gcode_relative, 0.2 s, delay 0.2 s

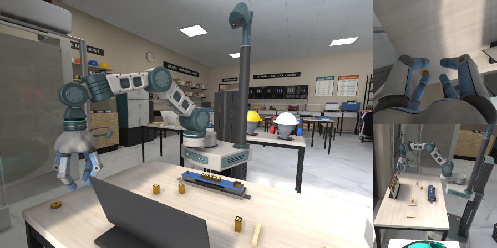R 695 94 81, -1 0 -100, 66 75 0, 41, tips 0 -30 158, 30 0 158, 0 30 157, -30 0 158. Base. Camera 765 706 324, -62 -77 -12, -78 63 1

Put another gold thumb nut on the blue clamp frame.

G91 G1 X12.7 Y-8.0 Z-12.8 A-0.1 B-0.1 C5.3 S40.7
